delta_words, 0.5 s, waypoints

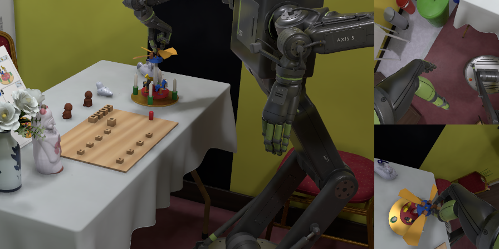R -67 694 2231, 3 100 -1, 84 -1 54, 0, tips 15 36 124, 17 57 125, 7 45 63, -10 43 56, -22 42 50. L 264 606 1358, 38 83 42, 55 -56 62, 96, tips 15 12 123, 21 -106 124, 4 -106 125, -13 -107 122, -28 -104 102. Base. Camera 1635, 2 41 91, 100 -6 0

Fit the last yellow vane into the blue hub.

R left 2 down 1 near 10 tipaway 3 cw 4 tipright 3t501510496i501490496m500500500r501499500l501499501 L tipaway 0 B500500500
